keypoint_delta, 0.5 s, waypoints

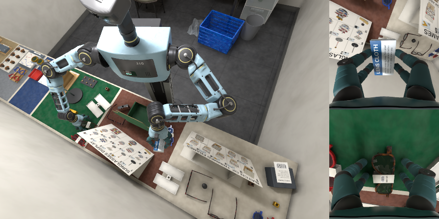R -754 1094 314, 0 100 0, 28 0 96, 72, tips 19 -44 131, 19 45 131, -19 45 131, -19 -45 131. L -105 747 109, -5 93 -37, 99 0 -14, 44, tips 19 29 131, 19 -32 131, -19 -31 131, -19 30 131. Base. Camera 1112, -10 93 35, 99 11 0

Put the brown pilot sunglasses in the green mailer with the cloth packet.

R500500501503499515495500483t500509500i500491500m500491500r500508500 L501500500485501502514501498t500492498i500513497m500514497r500488497 B500500500
